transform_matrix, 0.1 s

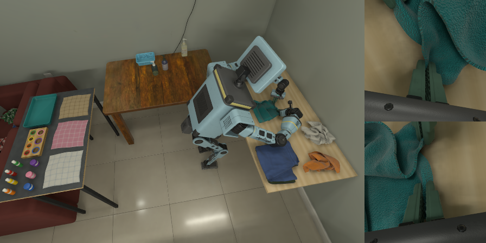R 574 -4 818, -10 70 -71, 99 16 1, 5. L 574 96 816, -5 -8 -100, -84 54 -1, 3. Base. Camera -370 -883 2207, 5 55 -83, 99 -15 -4
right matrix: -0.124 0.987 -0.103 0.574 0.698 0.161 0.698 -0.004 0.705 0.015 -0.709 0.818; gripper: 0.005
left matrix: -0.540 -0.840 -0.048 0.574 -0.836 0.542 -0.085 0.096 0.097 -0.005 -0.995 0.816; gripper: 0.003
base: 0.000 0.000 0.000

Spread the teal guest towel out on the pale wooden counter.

right matrix: -0.124 0.987 -0.105 0.574 0.702 0.162 0.693 -0.004 0.701 0.012 -0.713 0.814; gripper: 0.004
left matrix: -0.541 -0.840 -0.050 0.574 -0.836 0.543 -0.084 0.097 0.098 -0.004 -0.995 0.818; gripper: 0.000
